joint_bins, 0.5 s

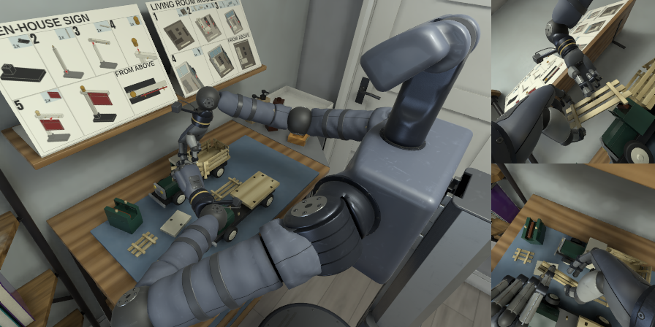R joints 69 2 -56 65 60 -88 60, 586 86 207, -47 35 -81, 87 4 -49, 22, tips 15 29 124, 24 65 126, 6 65 125, -10 41 66, -22 39 59. L joints 51 53 -87 120 -49 -58 93, 568 143 204, 86 -5 -52, -47 34 -81, 33, tips 17 -15 124, 16 -81 125, 6 -45 62, -10 -43 56, -22 -42 51. Torso joints 797. Base. Camera -21 541 820, 49 -60 -63, -75 -66 5

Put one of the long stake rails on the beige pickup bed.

127 128 128 129 128 128 128 42 128 128 130 128 124 129 128 125 129 128 128 129 129 128 128 128 128 128 128 128 128 128 48 128 128 128 128 128 128 128 128 128 128 128 128 128 128 128 128 128 128 128
